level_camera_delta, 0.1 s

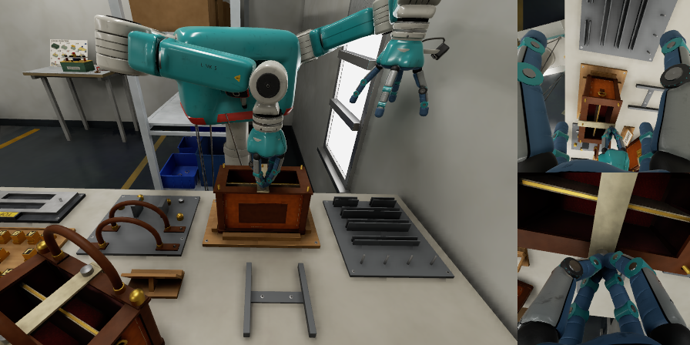R 22 304 457, 0 100 -2, 84 -1 -55, 0, tips 0 -7 124, 8 0 124, 0 3 125, -8 0 125. L 289 146 534, 0 100 0, 82 0 -57, 126, tips 0 72 124, 73 0 123, 0 -73 124, -73 0 123. Base. Camera 1306, 1 53 85, 100 -3 0

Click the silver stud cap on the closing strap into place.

R497514502502500502500t500511494i484500491m500486490r518500490 L500500498500500500500t500500500i500500501m500500500r501500500 B500500500
